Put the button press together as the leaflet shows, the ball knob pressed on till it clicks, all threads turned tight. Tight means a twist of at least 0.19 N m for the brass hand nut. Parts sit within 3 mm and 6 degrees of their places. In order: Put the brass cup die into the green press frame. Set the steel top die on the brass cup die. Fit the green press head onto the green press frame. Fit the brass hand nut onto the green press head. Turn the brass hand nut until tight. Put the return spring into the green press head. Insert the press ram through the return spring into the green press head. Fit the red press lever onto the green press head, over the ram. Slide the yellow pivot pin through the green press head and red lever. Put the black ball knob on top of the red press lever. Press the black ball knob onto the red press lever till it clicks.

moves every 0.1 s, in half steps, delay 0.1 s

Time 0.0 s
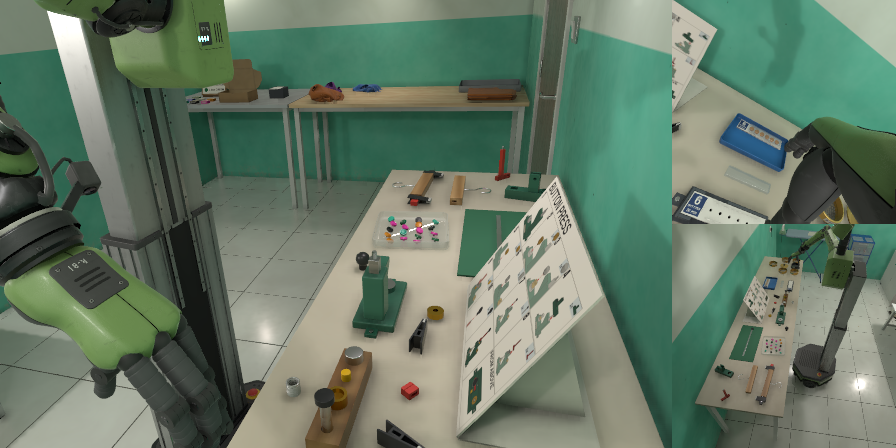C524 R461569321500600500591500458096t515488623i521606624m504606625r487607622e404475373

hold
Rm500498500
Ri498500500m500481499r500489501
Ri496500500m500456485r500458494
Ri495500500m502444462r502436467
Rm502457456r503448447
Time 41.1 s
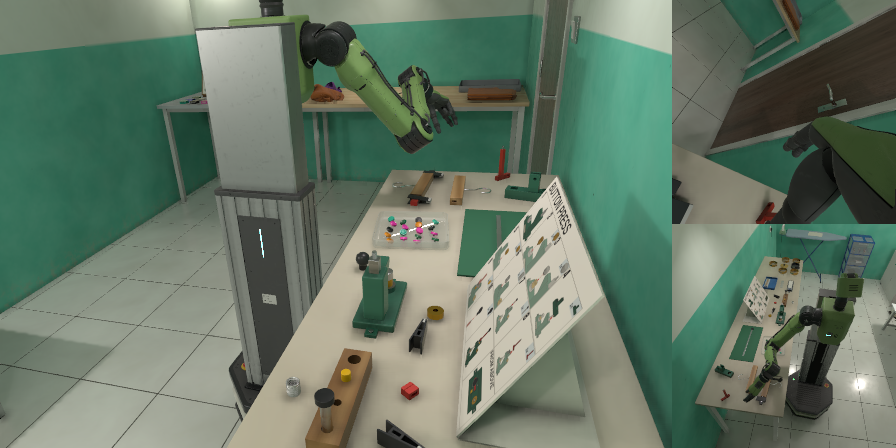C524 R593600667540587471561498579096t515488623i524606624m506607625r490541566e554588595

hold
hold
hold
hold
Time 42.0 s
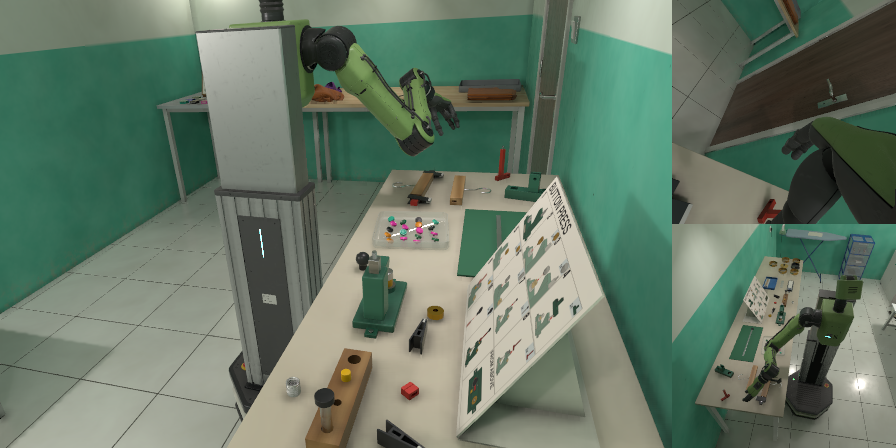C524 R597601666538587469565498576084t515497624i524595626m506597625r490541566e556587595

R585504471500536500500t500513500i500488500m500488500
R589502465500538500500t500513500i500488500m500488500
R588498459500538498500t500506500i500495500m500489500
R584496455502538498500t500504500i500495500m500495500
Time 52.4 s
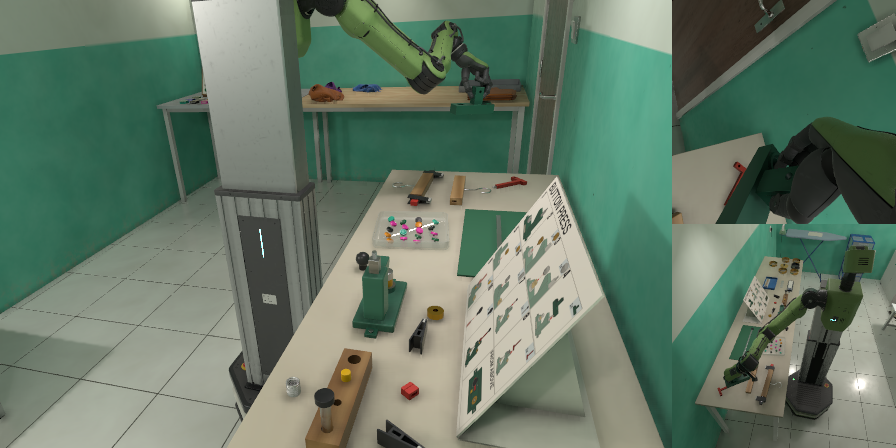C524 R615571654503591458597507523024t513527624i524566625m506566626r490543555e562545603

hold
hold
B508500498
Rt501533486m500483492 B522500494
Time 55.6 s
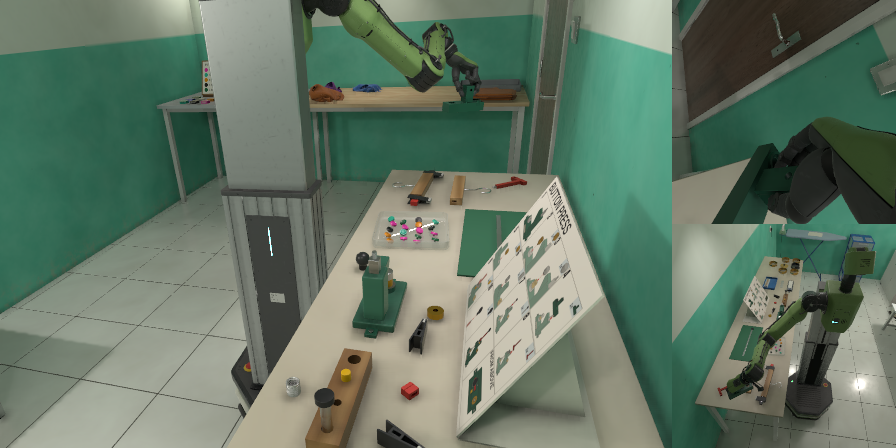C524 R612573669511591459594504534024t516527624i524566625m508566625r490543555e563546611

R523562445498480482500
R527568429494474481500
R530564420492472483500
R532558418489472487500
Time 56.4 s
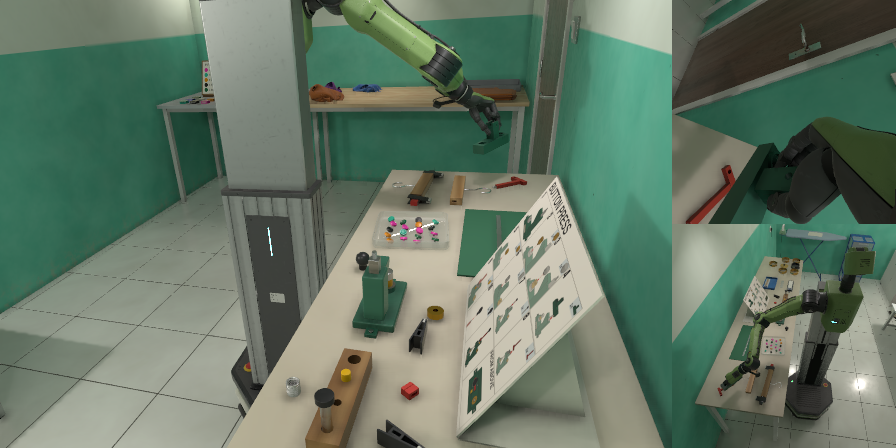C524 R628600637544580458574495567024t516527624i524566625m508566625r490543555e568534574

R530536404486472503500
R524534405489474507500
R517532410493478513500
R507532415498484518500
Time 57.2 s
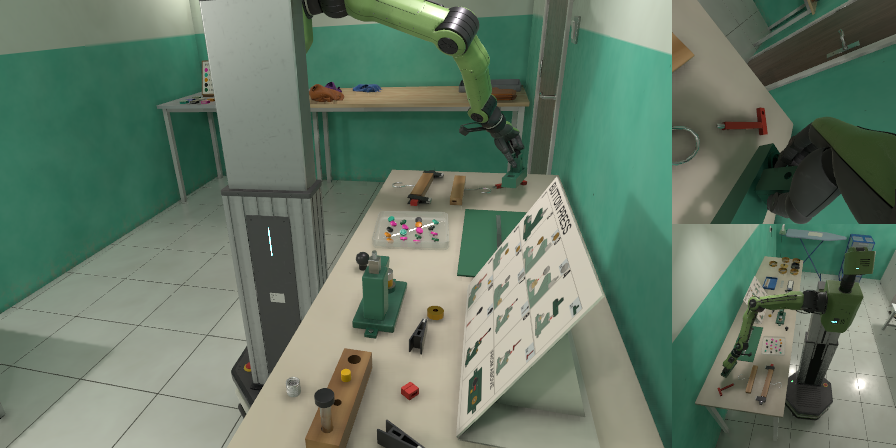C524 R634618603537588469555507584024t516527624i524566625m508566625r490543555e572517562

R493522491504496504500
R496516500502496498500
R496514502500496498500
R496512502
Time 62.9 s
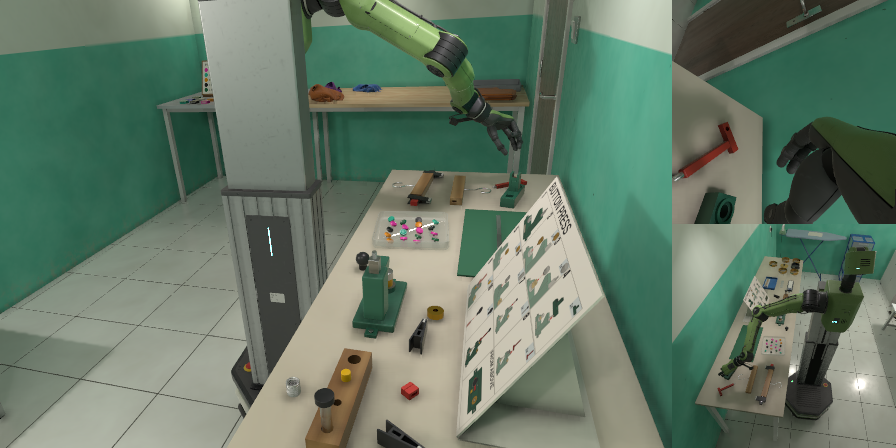C524 R634607623536582455584492553045t515517625i524577626m507577625r490540566e568534573

R469464551500534502500
R467462548500530504500
R469470535499522506500
R478480522498514504500
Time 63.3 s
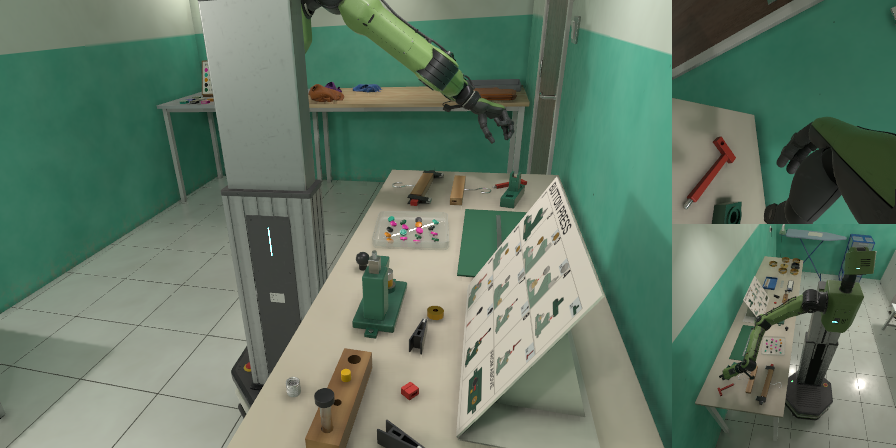C524 R627599633523583449594493532045t515517625i524577626m507577625r490540566e565542584

R489490511500508502500
R496496502
hold
hold
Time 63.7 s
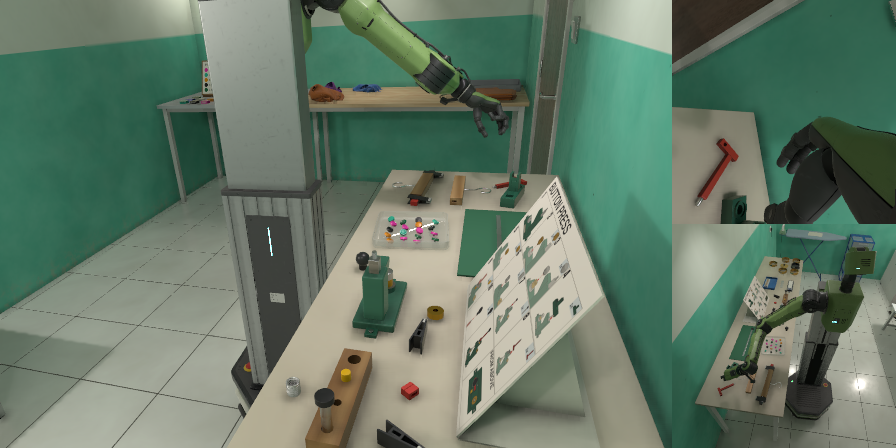C524 R625598635519583447596495527045t515517625i524577626m507577625r490540566e565543585

B501500499
B505500489
B512500475
R500500500 B517499465
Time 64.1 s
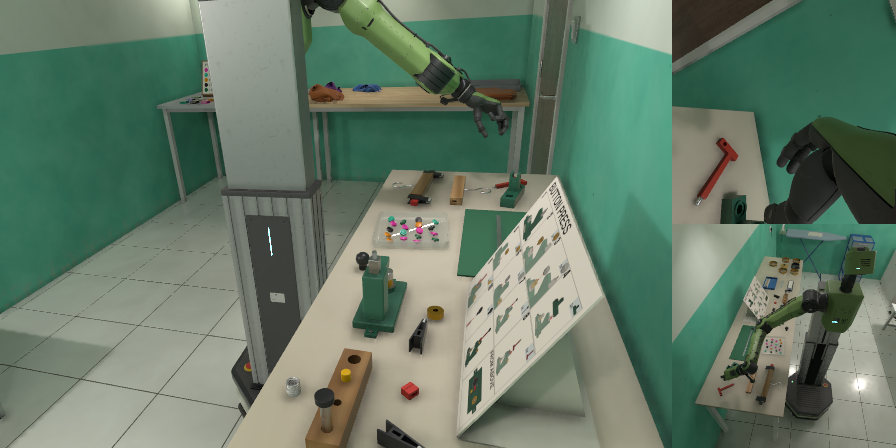C524 R625598633518583447596495526045t515517625i524577626m507577625r490540566e565543584

B514500469
hold
R498498500
R496496496
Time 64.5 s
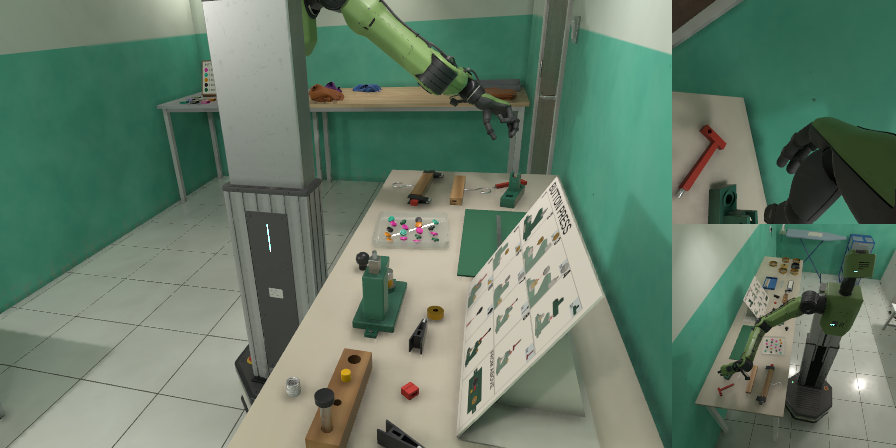C524 R630598626515583446598495519045t515517625i524577626m507577625r490540566e566542581

hold
hold
hold
hold
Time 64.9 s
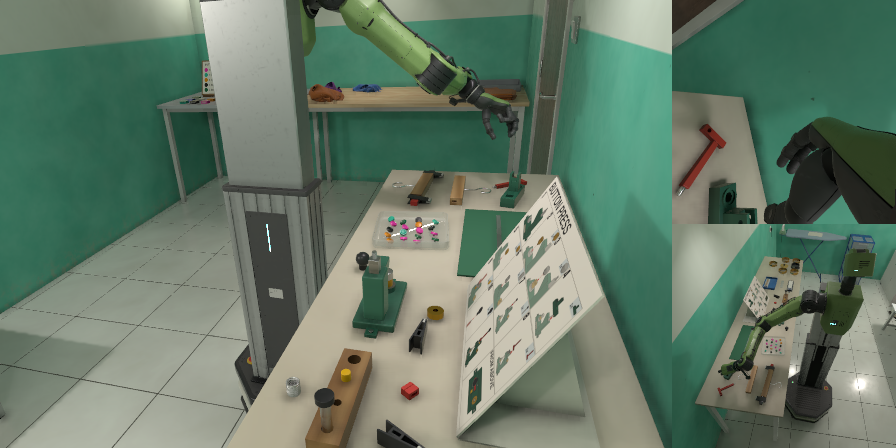C524 R629598626515583446598495519045t515517625i524577626m507577625r490540566e566543582

hold
hold
R498506500e500506500
R500520502e500520500
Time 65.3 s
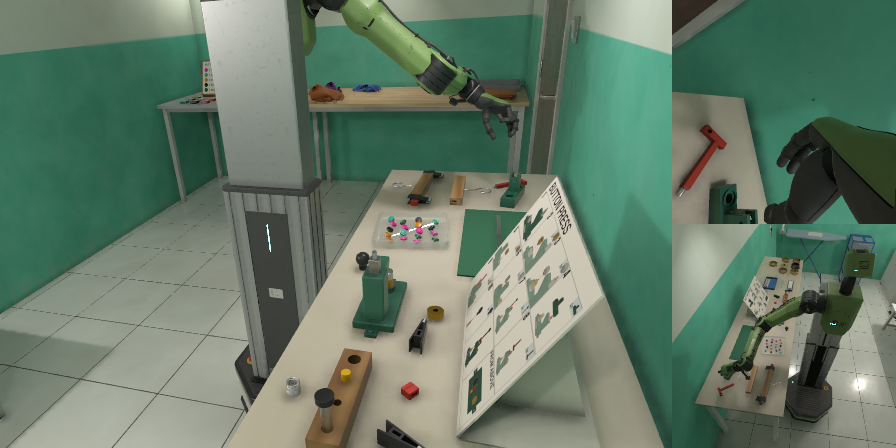C524 R629598626515583446598495519045t515517625i524577626m507577625r490540566e566543582

R500538502e500536500
R500550500e498548502
R500556500e498550502
R500556502e498550502
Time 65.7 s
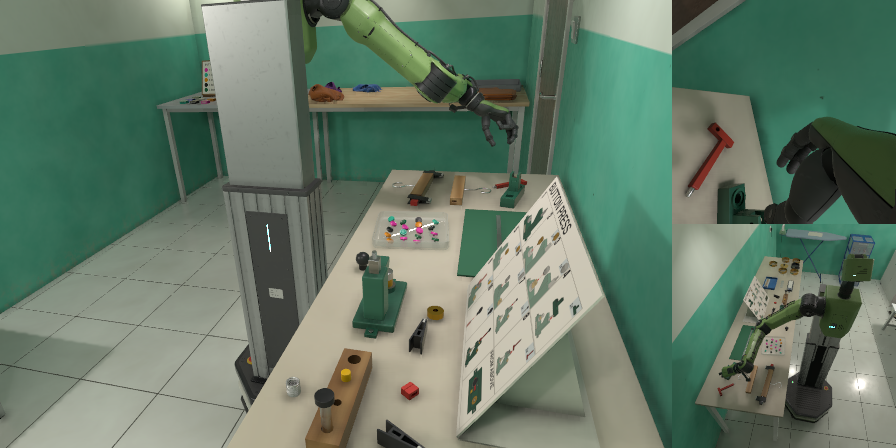C524 R629606626515583446598495519045t515517625i524577626m507577625r490540566e566552582

R498548502e498548500
R498534502e502542500
R500516500
hold
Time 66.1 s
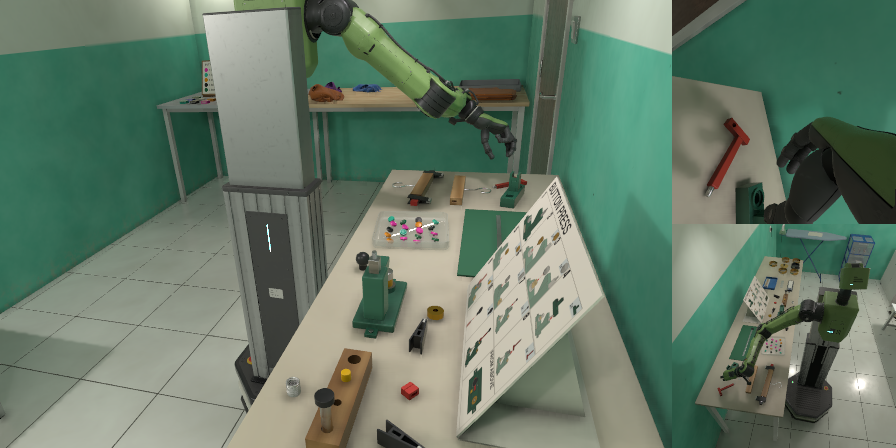C524 R629615626515583446598495519045t515517625i524577626m507577625r490540566e566560582

hold
hold
hold
R506502495500506500500
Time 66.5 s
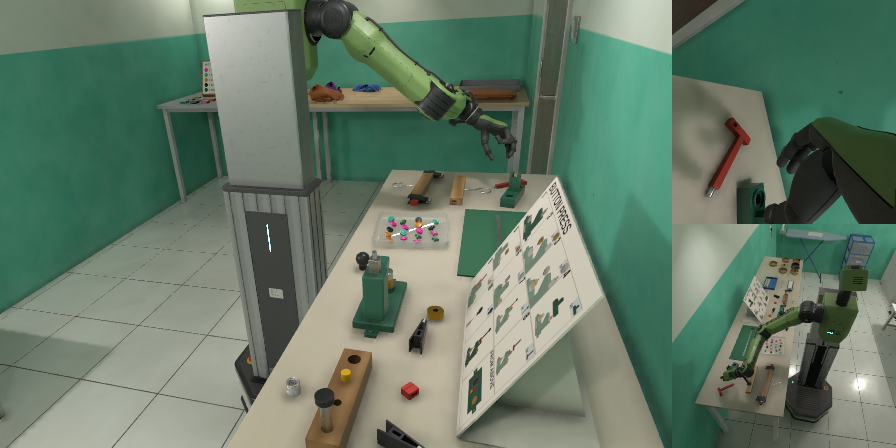C524 R629615626515583446598495519045t515517625i524577626m507577625r490540566e566560582

R515502488500512500500
R526502479500522498500
R533500470500530498500
R535502466498536500500
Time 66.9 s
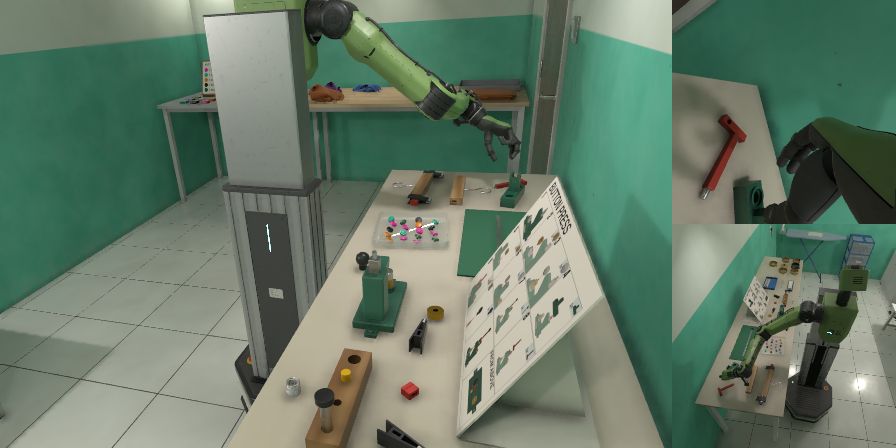C524 R633616623509583445600495508045t515517625i524577626m507577625r490540566e567560586

R533502464498536500500
R524502463498536500500
R518500462500538500500
R512502465500538502500
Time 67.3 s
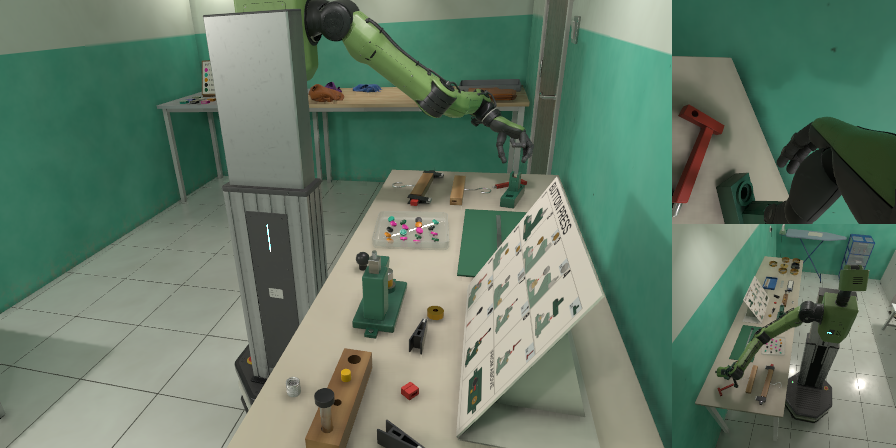C524 R638616616493582444598496482045t515517625i524577626m507577625r490540566e569559594

R506502465498536504500
R499504468498534504500
R495504470498534504500
R494502479498526504500
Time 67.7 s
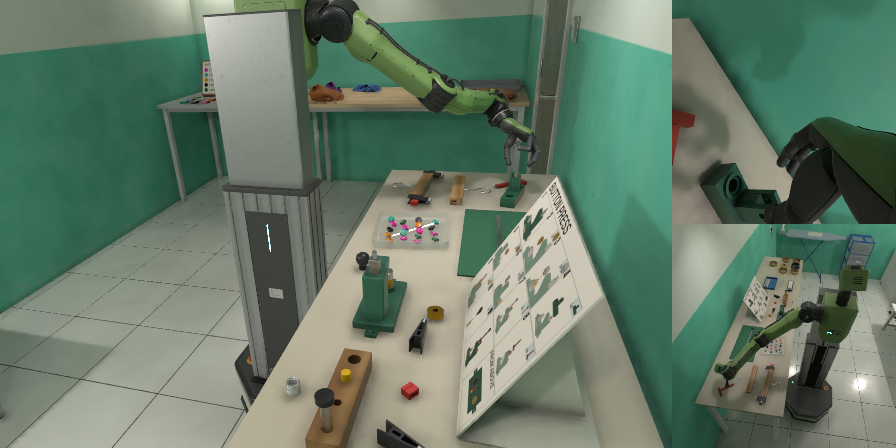C524 R639617609476582448590498456045t515517625i524577626m507577625r490540566e571557602

R493500487498516504500
R495500494500508502500
hold
hold
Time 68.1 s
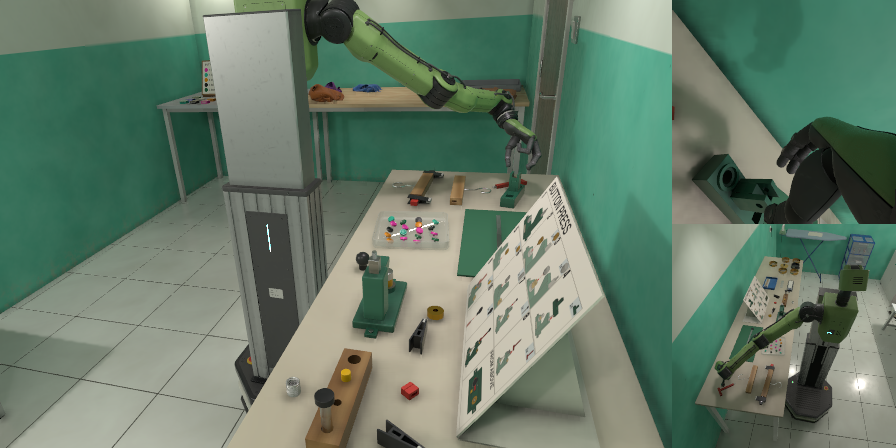C524 R637617606469581451585500447045t515517625i524577626m507577625r490540566e572556604

hold
R495512494
R491524491
R487538487500498500500
R486544483
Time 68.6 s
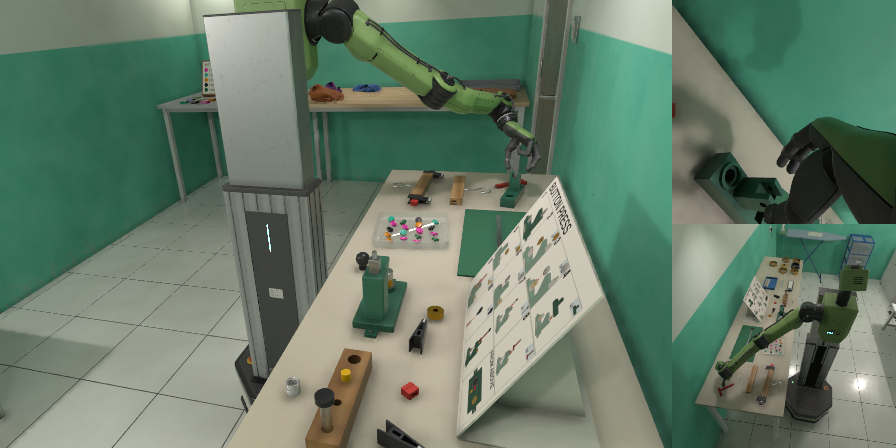C524 R636621605469581450585500447045t515517625i524577626m507577625r490540566e571558604

R488540483
R491532489502500498500
R495518494
hold
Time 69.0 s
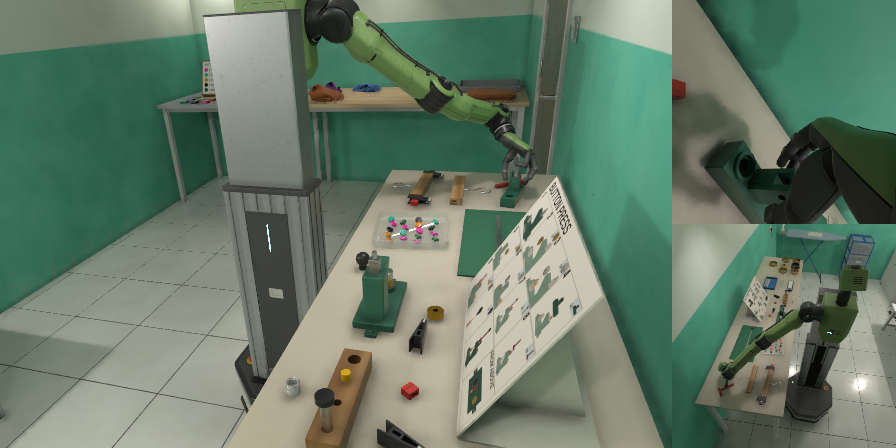C524 R634629602470581451585500447045t515517625i524577626m507577625r490540566e569560603

hold
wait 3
R498500500t500506500i500494500m499495500
hold
Rt500506500i500493500m500495500
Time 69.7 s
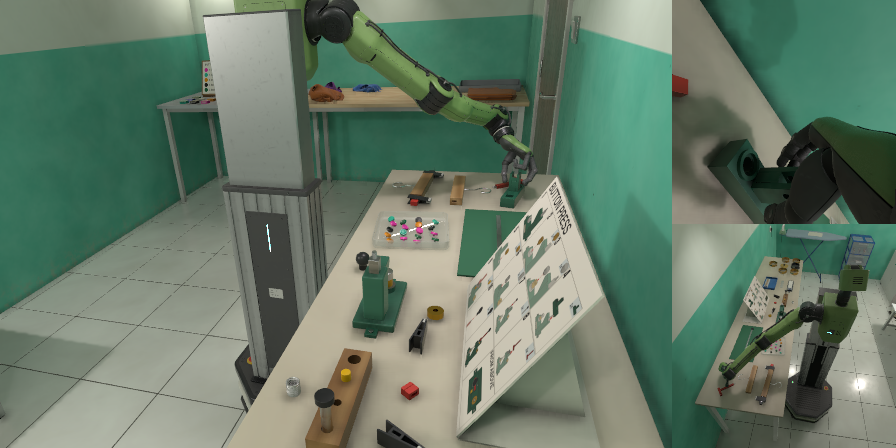C524 R634629602470582451585500447043t515517625i524576626m507576625r490540566e569560603

Rt500505500i500493500m500495500
Rt500505500i500493500m500495500
Rt500505500i500493500m500495500
Rt500505500i500498500m500495500
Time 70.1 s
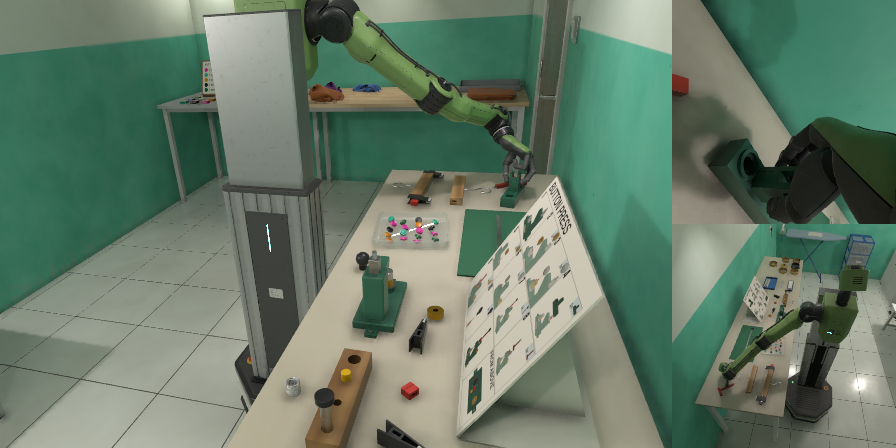C524 R634629602470582451585500447027t515525625i524567626m506568626r490540566e569560603

Rt500501500i500499499m500494500
Rt500508498i499493498m500497499
Rt502522493i498485496m500491496r500500498
Rt503534486i497480493m499485492r500500497
Rt504535485i497479493m499484492
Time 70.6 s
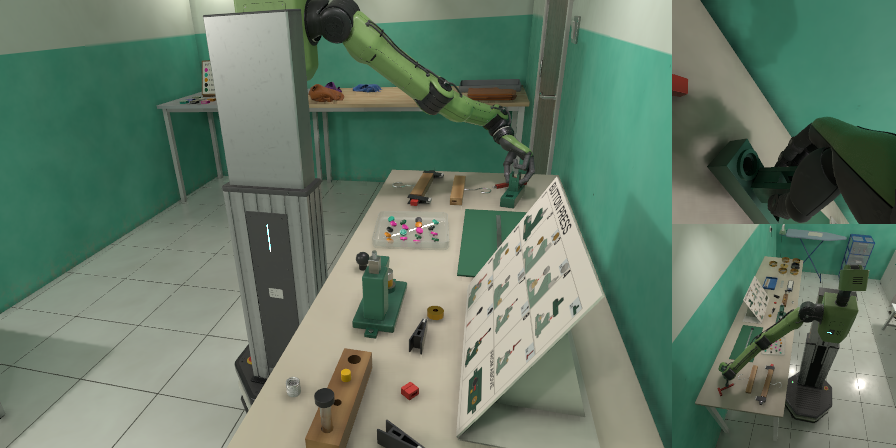C524 R634629602470582451585500447023t515528624i524565626m506566625r490540564e569560603

Rt504535485i497478492m499483492r500500497
Rr500500497
hold
Rr500501497
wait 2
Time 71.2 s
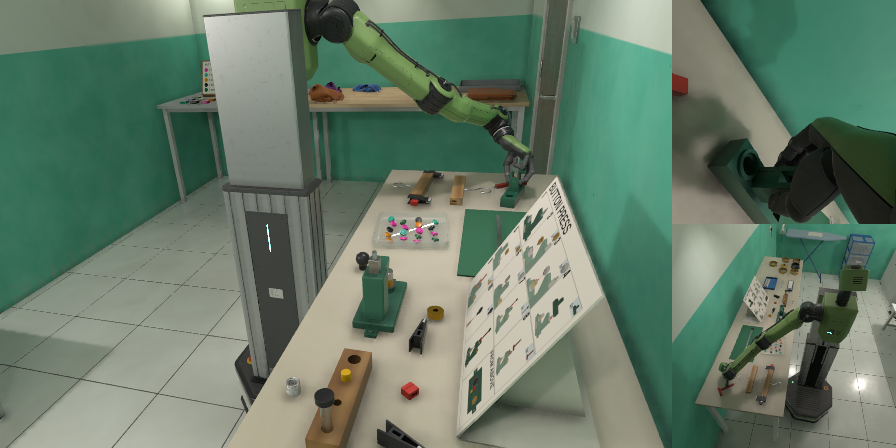C524 R634629602470582451585500447022t515528624i524565626m506566625r490541559e569560603

R500484502498500500500r500501497
R500468502494500501500
R502450500492500499500
R502432504490500499500
R508416515492490501500
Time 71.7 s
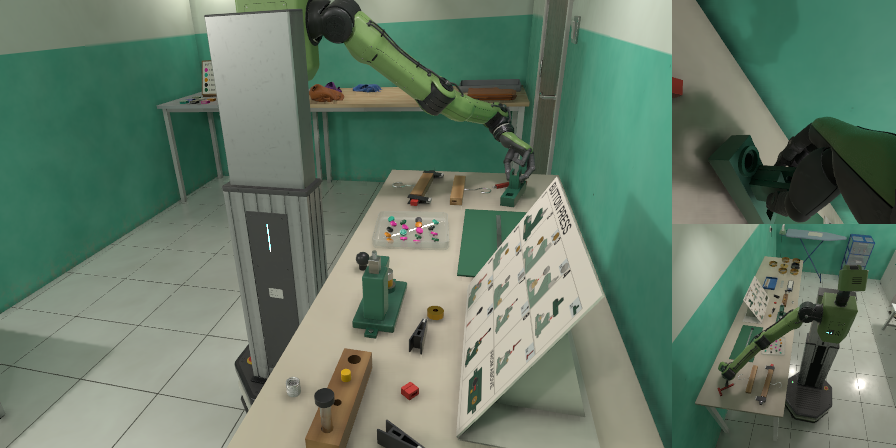C524 R635623602470580447585497448022t518528625i525565626m507565625r490542556e570559600

R517412530494480501500
R521422544498470502500t500536484m499485493r500501499
R517434552500464502500
R510442557500462502500
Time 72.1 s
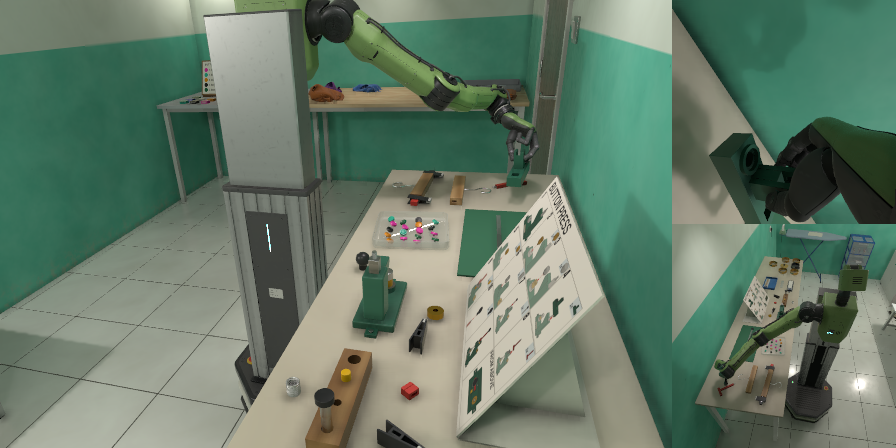C524 R638610607477578442591497459022t518528625i525565626m506565625r490542556e572556598

R504444560500462502500t499535484
R498446562502464504500
R495446567502464502500
R489446569502462502500
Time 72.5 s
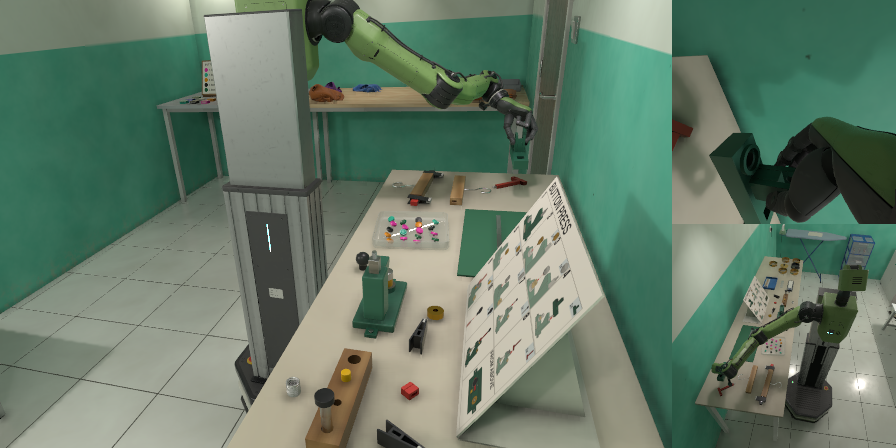C524 R641600619491578438599499485022t518528625i525565626m506565625r490543555e573554596

R481446570500462502500
R473446571500462502500
R467446572502462500500
R461446572502462500500t498535485
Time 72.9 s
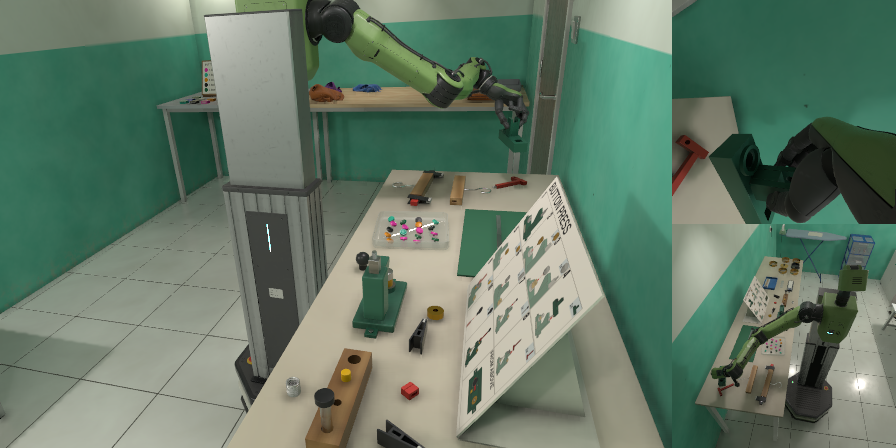C524 R638589635510578438599500516022t518528624i525565626m506565625r490543555e573554596

R455446573502464500500
R449446570500464500500
R443446568500462500500
R436448565502462500500
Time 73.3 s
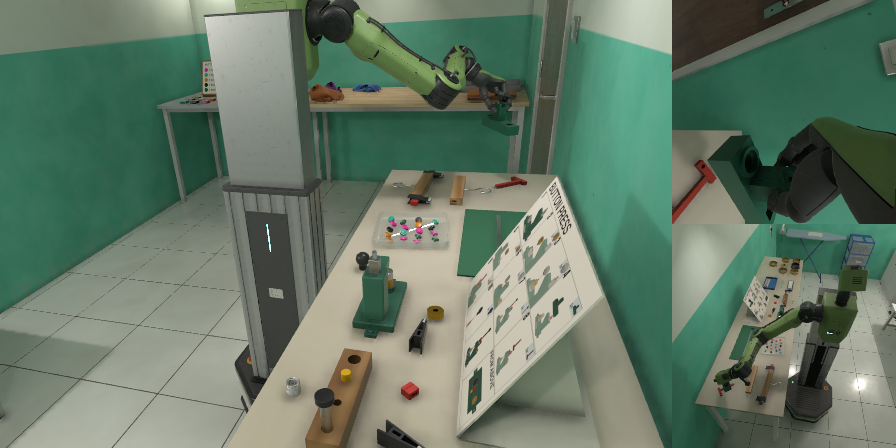C524 R630580650526579444591500542022t516528624i525565626m506565625r490543555e572556598

R430448562502462498500
R425448556502462498500
R423448550500464498500
R420452544500464498500
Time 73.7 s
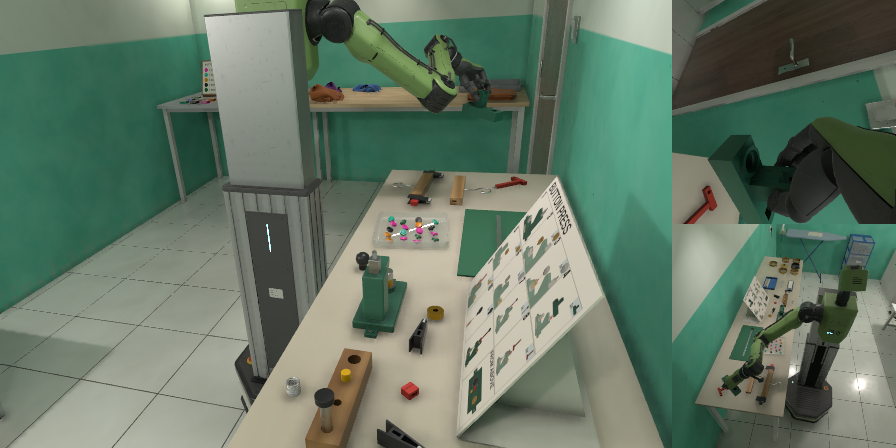C524 R617571663541579454576499565022t516528624i525565626m506565625r490543555e569560602

R416454539500462496500
R415458533500464496500
R420462524500466496500
R437472517500474496500
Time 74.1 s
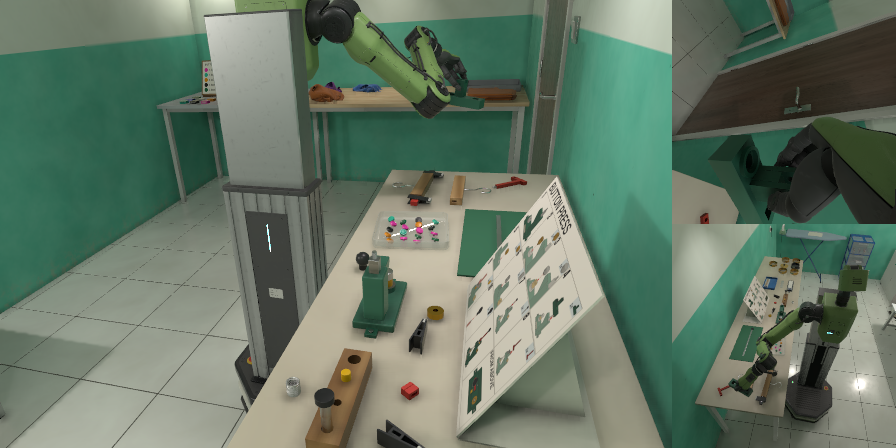C524 R601563671553578466556498583022t516528624i525565626m506565625r490543555e565564606

R459480508500484498500
R478488502500492500500
hold
hold
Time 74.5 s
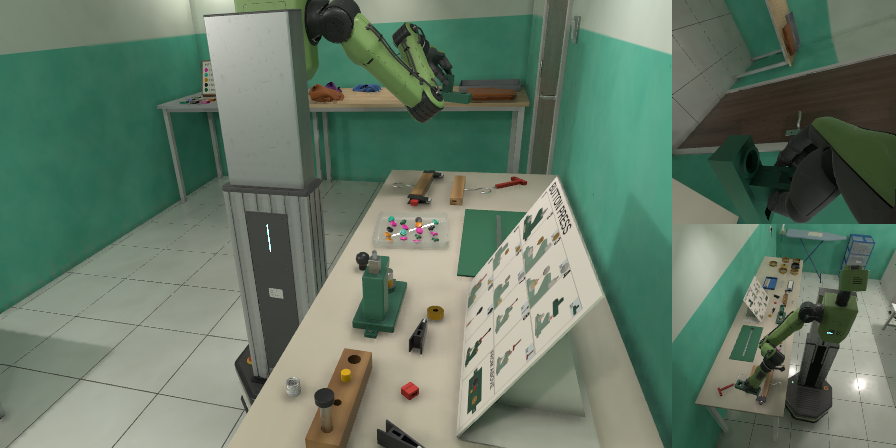C524 R594561673558577472546497588022t516528624i525565626m506565625r490543555e563566607

hold
hold
B500500499
R496490498500500498500 B501500494
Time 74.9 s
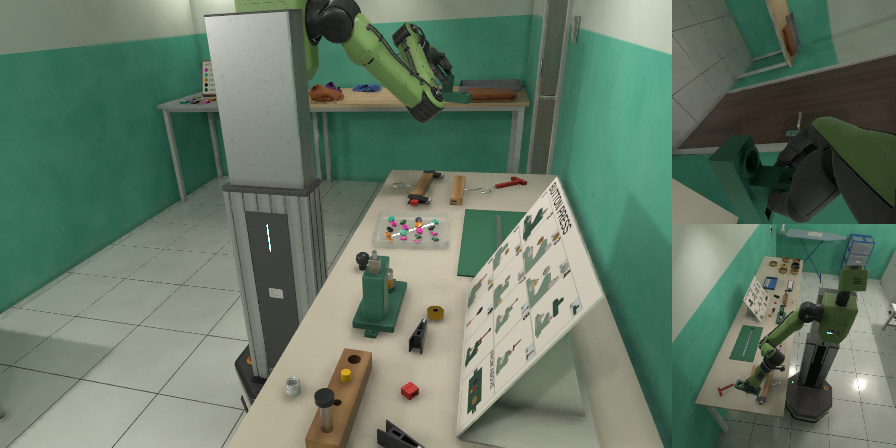C524 R594561673558577472547497588022t516528624i525565626m506565625r490543555e563566607

B501500487
B502500479
B503500472
R496492496 B504500466
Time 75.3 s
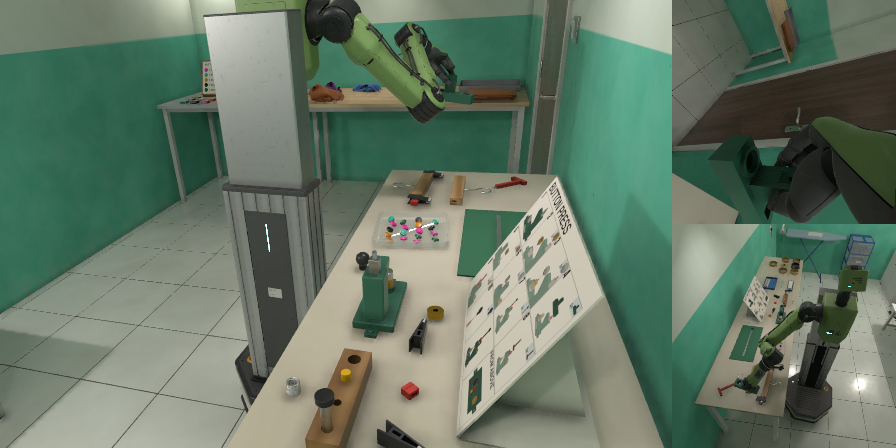C524 R597561668557577470550497587022t516528624i525565626m506565625r490543555e563566602

B504500459
R496492498 B504500453
B505500447
B506500442
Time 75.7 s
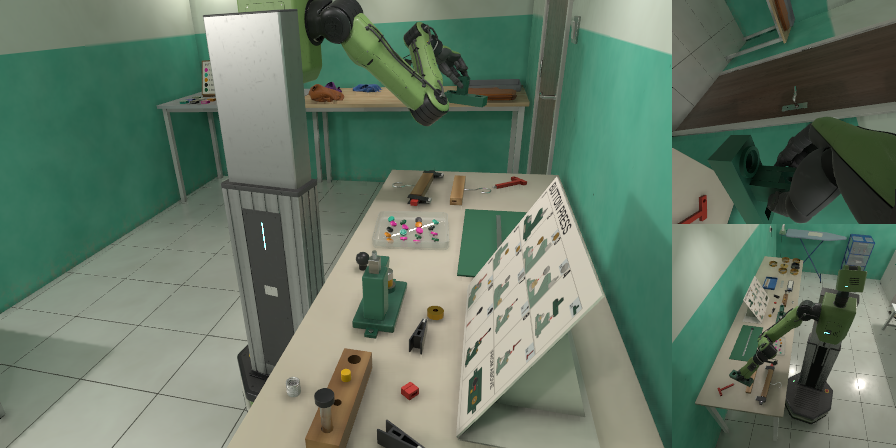C524 R604561655554576464559497581022t516528624i525565626m506565625r490543555e564566593

B507500438
R496492498 B508500432
B508500427
B508500422
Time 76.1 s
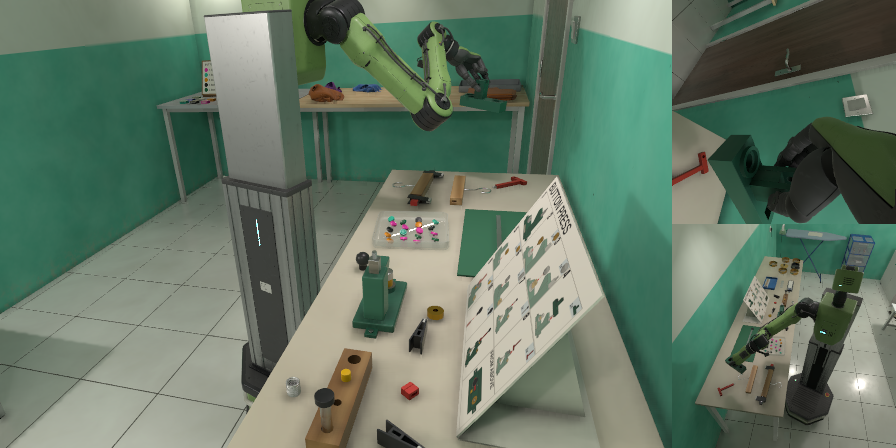C524 R614561627545576454574497567022t516528624i525565626m506565625r490543555e561566572

B508499419
B509499416
B509499414
B509499412
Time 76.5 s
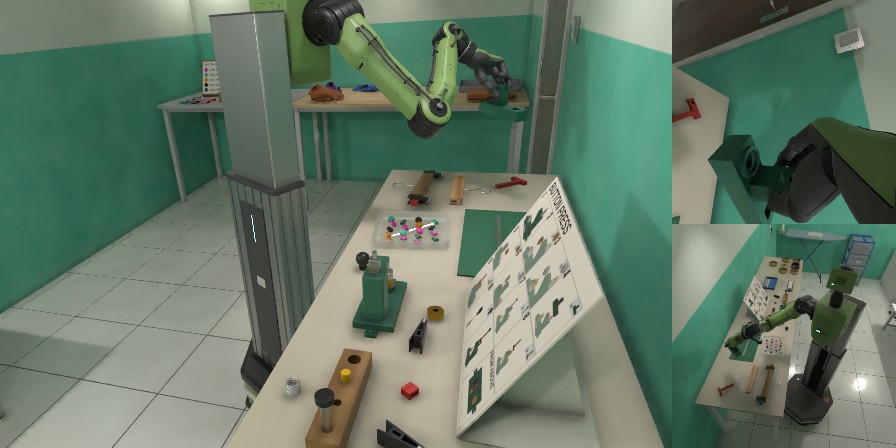C524 R617561593534576445587497549022t516528624i525565626m506565625r490543555e554566551

B510499409
B510499409
B510499409
B509499410
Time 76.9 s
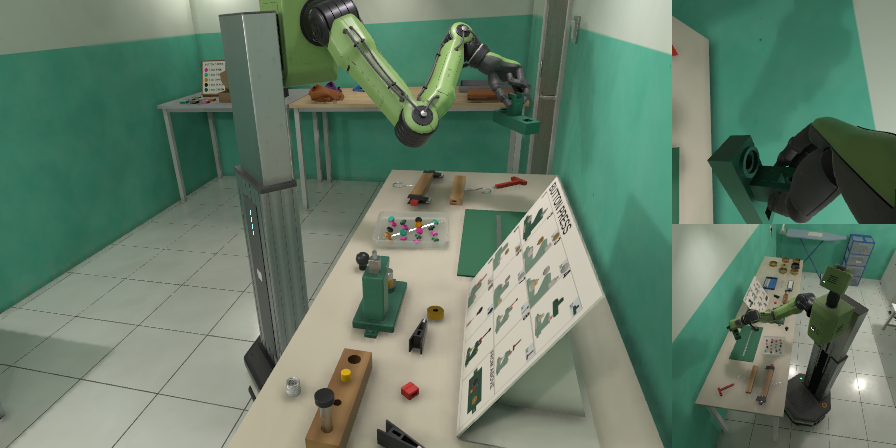C524 R614561560520576439596497528022t516528624i525565626m506565625r490543555e544566536

B509499411
B509499412
B509499414
B509500418
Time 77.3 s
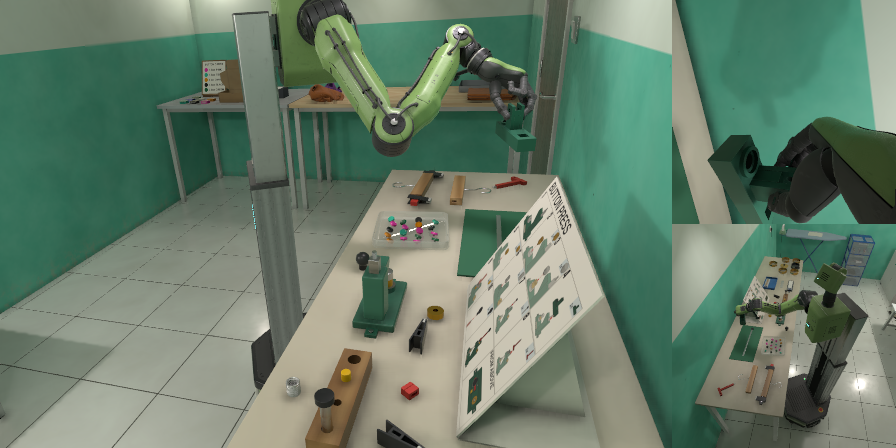C524 R598561521502576436600497500022t516528624i525565626m506565625r490543555e522566516

B509500421
B508500424
B507500427
B507500432
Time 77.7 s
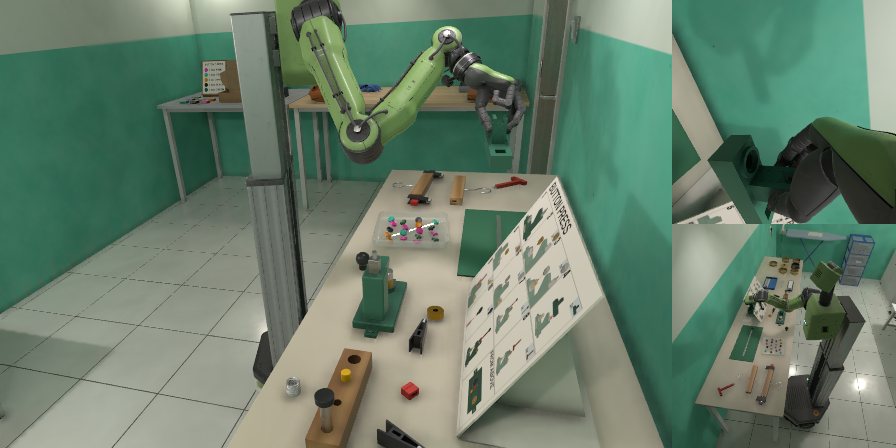C524 R579561495488576437597497477022t516528624i525565626m506565625r490543555e504566507

B507500437
B506500443
B506500449
B505500455
